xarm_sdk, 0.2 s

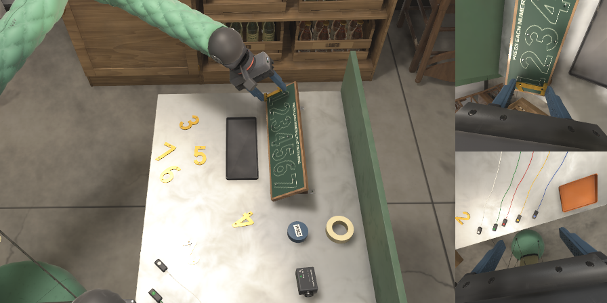R 635 -198 179, 0 0 -100, 0 -100 0, 110. L 870 513 75, 57 5 -82, -82 -7 -57, 59. Camera 852 -358 1071, -7 55 -83, 100 8 -3
right.set_servo_cartesian([635.2, -198.2, 178.9, 179.8, 0.1, 0.0])
right.set_gripper_position(850)
left.set_servo_cartesian([869.9, 512.8, 75.2, -145.0, 0.0, -85.3])
left.set_gripper_position(457)

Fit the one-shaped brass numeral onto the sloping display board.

right.set_servo_cartesian([634.9, -198.4, 179.0, 179.9, 0.1, 0.0])
left.set_servo_cartesian([873.0, 512.7, 72.0, -145.0, 0.0, -85.2])
left.set_gripper_position(348)
